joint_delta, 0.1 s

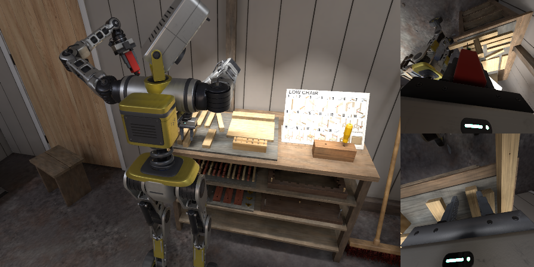R joints 93 1 -129 97 -91 50 -84, 338 17 834, -2 1 -100, 0 100 1, 42. L joints 121 64 -98 85 -57 103 87, 429 324 1207, -4 -36 -93, 86 -48 15, 42. Torso joints 469. Base. Camera -807 -407 1620, 81 25 -53, 26 -96 -4

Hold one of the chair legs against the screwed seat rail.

R495472499492486508527500 L500499501499501501501490 B500500500
